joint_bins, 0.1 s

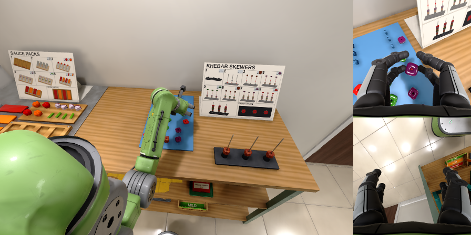R joints 40 -13 41 80 126 140 -3, 369 -438 759, 0 0 -100, 0 100 0, 126, tips 18 -74 147, 18 74 147, -18 74 147, -18 -74 147. L joints 14 -13 66 71 43 -97 103, 639 275 972, 71 -6 -70, -9 -100 0, 14, tips 18 16 144, 18 -14 144, -18 -21 146, -18 21 146. Torso joints 657. Base. Head 29 46. Camera 103 38 1505, 61 33 -72, 48 -88 0

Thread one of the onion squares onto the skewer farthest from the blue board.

128 128 128 128 128 128 128 255 128 128 128 128 128 128 128 128 128 128 128 128 118 124 134 131 127 123 135 29 128 128 128 128 128 128 128 128 128 128 128 128 128 128 128 128 128 128
